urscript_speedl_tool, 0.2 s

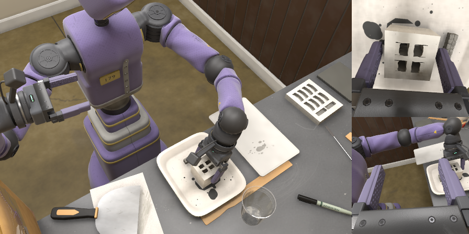R -197 497 420, 88 10 46, 45 8 -89, 68. L 76 783 400, -29 94 -19, -56 0 83, 68. Camera 835, 0 81 59, 100 0 0

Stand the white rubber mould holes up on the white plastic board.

speedl(in_tool([0.000, 0.000, 0.000, 0.00, 0.00, 0.00]), a=5) # right
rq_move(0) # right
speedl(in_tool([-0.022, 0.000, 0.058, 0.00, 0.00, 0.00]), a=5) # left
rq_move(0) # left
